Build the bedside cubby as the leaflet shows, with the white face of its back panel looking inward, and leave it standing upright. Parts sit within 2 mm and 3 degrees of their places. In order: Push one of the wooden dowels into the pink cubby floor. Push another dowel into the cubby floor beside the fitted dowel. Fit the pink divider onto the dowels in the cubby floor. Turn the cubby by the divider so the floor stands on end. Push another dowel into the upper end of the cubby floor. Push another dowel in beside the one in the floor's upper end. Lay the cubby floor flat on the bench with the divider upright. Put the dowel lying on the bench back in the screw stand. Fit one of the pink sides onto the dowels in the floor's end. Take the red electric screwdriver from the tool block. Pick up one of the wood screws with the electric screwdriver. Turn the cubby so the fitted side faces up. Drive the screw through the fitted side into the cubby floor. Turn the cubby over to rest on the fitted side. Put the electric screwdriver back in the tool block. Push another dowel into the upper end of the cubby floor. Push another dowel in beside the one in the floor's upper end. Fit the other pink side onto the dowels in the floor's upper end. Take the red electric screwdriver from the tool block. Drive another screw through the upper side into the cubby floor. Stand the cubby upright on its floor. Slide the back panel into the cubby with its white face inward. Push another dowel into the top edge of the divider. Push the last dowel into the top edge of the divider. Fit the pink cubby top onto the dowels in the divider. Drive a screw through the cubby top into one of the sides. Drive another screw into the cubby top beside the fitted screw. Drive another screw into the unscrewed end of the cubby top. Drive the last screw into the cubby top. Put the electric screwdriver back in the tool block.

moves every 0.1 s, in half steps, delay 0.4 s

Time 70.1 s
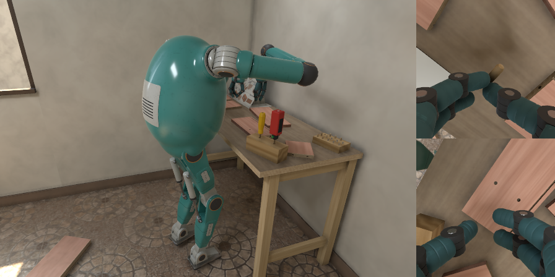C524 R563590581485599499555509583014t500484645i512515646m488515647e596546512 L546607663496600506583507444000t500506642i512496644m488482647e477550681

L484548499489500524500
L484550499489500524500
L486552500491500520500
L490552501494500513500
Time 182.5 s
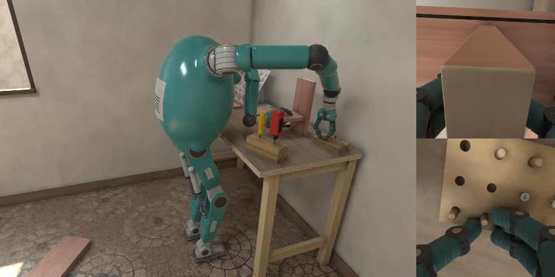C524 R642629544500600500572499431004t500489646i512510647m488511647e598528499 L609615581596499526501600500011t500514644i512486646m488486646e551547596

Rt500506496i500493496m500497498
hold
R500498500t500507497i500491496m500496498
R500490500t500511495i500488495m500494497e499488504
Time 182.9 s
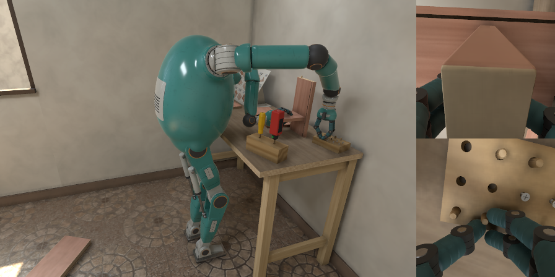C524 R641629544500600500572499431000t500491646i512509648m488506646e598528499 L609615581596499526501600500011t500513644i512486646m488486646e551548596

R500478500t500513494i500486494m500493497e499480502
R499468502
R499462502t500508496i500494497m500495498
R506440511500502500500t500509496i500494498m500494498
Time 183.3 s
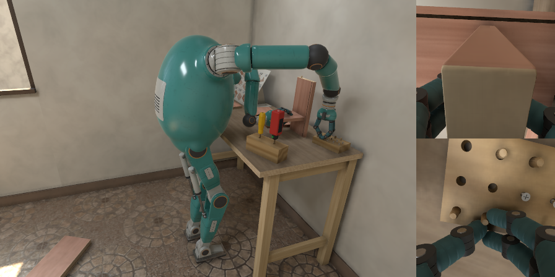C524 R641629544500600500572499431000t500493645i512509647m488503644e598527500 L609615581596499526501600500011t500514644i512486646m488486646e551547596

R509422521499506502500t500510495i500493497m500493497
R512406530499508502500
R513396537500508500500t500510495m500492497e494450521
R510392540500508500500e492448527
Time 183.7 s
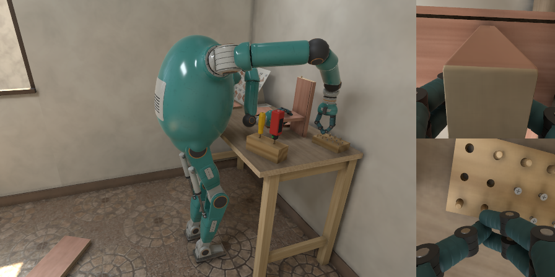C524 R642619545501600500572499431000t500497643i512503645m488503645e597521499 L609615581596499526501600500011t500514644i512486646m488486646e551548596

R508394541498510499500e491454529
R504394545497510497500t500505498i500496499m500496499e490456532
R499396547497510497500t500499501i500501501m500501501e488456538
R492398548497510497500t500499500e484452541
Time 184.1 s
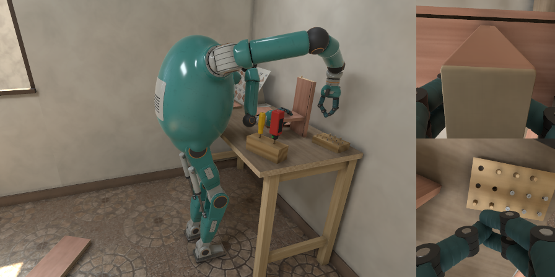C524 R645594554501600499567499426000t500497643i512503645m488503645e595511502 L609615581596499526501600500011t500514644i512486646m488486646e551548596

R484400552495510496500
R468408554494510493500
R456418554495510492500m500499500
R445442543494508493500i500499500
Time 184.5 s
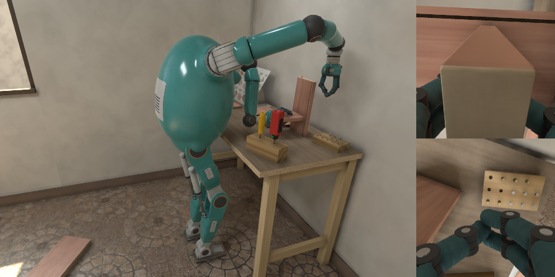C524 R644571564503600497561495421000t500495644i512504646m488504646e592501510 L609615581596499526501600500011t500513644i512486646m488486646e551547596

R440464533496508494500
R446480524498506495500t500502500
R457490516499504497500e484474502
R477498508i500499499
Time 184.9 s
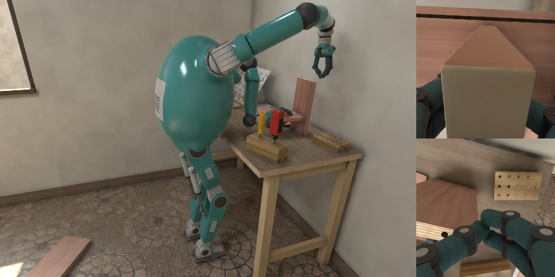C524 R636556574508599493555489417000t500495644i512504646m488504646e588491517 L609615581596499526501600500011t500514644i512486646m488486646e551548596

hold
R500502500
R500500500
hold
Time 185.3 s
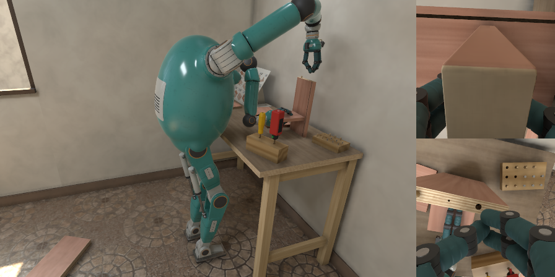C524 R626553578511599491552487416000t500495645i512504646m488504646e584485517 L609615581596499526501600500011t500514644i512486646m488486646e551548596

hold
hold
Lt500461473i500537477m500537476
hold
R502498501
hold
R500500500
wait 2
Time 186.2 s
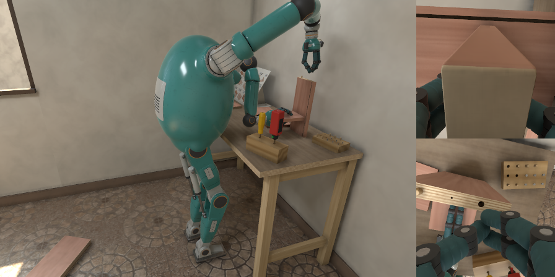C524 R626553578510599491552487416000t500496645i512504646m488504646e584486517 L609615581596499526501600500011t500514644i512486646m488486646e551547596

hold
hold
hold
hold
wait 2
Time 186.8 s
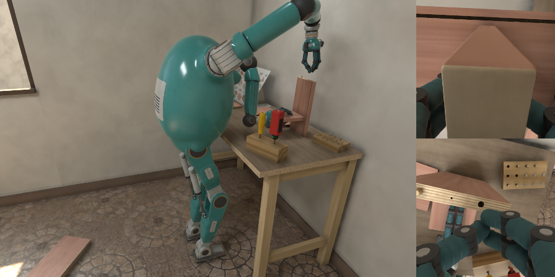C524 R626553578510599491552487416000t500496645i512504646m488504646e584486517 L609615581596499526501600500011t500514644i512486646m488486646e551547596

hold
hold
hold
hold
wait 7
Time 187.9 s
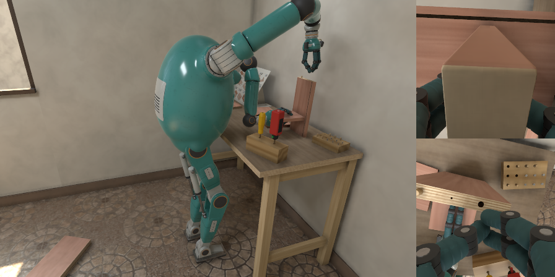C524 R626553578510599491552487416000t500496645i512504646m488504646e584486517 L609615581596499526501600500011t500514644i512486646m488486646e551547596

hold
hold
hold
hold
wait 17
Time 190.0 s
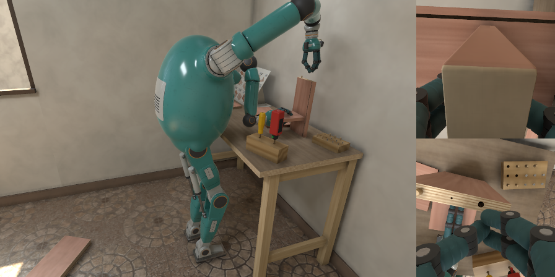C524 R626553578510599491552487416000t500496645i512504646m488504646e584486517 L609615581596499526501600500011t500514644i512486646m488486646e551547596

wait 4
R497506464501496503500
R495514429502492505500t500500499i500501500m500501500
R498534409503488508500t500495500i500506500m500505500
R505556410503486510500t500490501i500510501m500510501
R513578426503488510500t500489501i500510501m500510501e510532440
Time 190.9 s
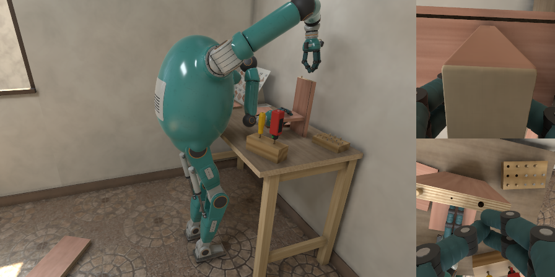C524 R626553575510599491553488416000t500495645i512504646m488504646e585485514 L609615581596499526501600500011t500514644i512486646m488486645e551548596

R521594446502490505500m500507500e514538463
R526604461502490505500e521548478
R529606468503490503500t500499500e523552490
R532608474503492503500e524556499
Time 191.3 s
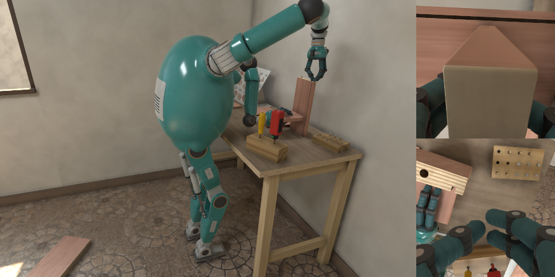C524 R628567555504600495562494422010t500486645i512513647m488513647e586490497 L609615581596499526501600500011t500514644i512486646m488486645e551548596

R532606478504492501500e522558504
R531608482502492501500e522562509
R530602484502494501500e521562512
R527594487502494501500e517560511
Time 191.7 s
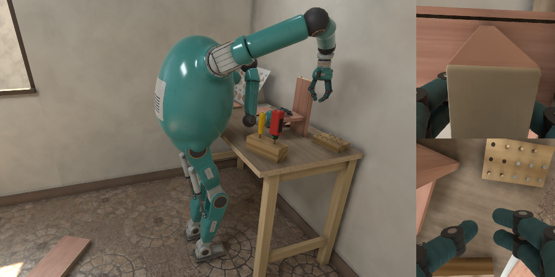C524 R634591548501600497568497426014t500484645i512515647m488515646e591501494 L609615581596499526501600500011t500514644i512486646m488486645e551547596

R524576488503494499500e512552509
R518560492503496499500e508540507
R513544494503498499500e506530507
R506526496
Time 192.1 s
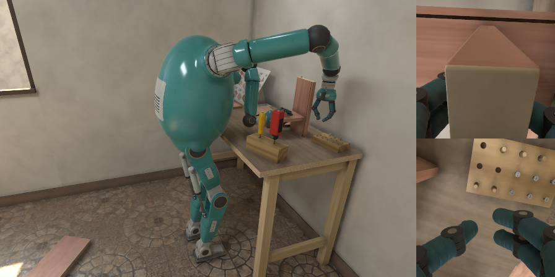C524 R640613545500600499571499430014t500484645i512515647m488515646e596515497 L609615581596499526501600500011t500514644i512486646m488486645e551548596

hold
R500500500500500500500
hold
hold
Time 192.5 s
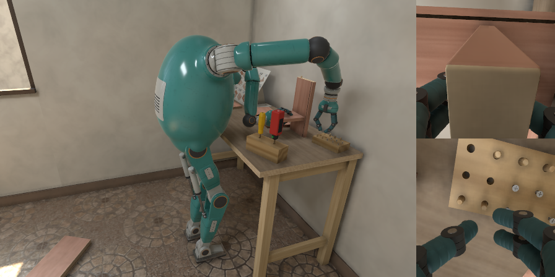C524 R642621544500600500573500431014t500484645i512515647m488515646e597522498 L609615581596499526501600500011t500514644i512486646m488486645e551548596

hold
R499522502500502500500
R499542504
R499544504500502500500
R501532503
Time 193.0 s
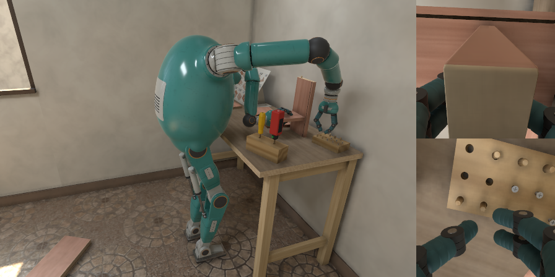C524 R642621544500600500573500431014t500484645i512515647m488515646e597522498 L609615581596499526501600500011t500514644i512486646m488486645e551548596

R502518501
hold
hold
hold
